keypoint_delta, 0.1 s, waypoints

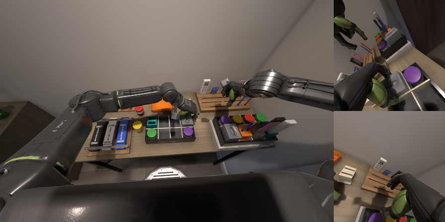R 292 420 350, 0 100 0, 19 0 98, 57, tips 15 11 125, 24 83 126, 6 83 126, -10 40 66, -22 39 59. L 110 531 313, -1 100 1, -100 -1 -6, 54, tips 15 -12 125, 23 -81 125, 7 -81 125, -10 -43 56, -22 -42 51. Base. Head -3 56. Camera 621, 0 83 56, 100 0 0

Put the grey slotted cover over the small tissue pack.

R500500500501500505500500496t500500500i500501500r500500500l501501500 L499501499515500502488499501t501500500i500500501m500501500r500500500l501500500 B500500500 E500497
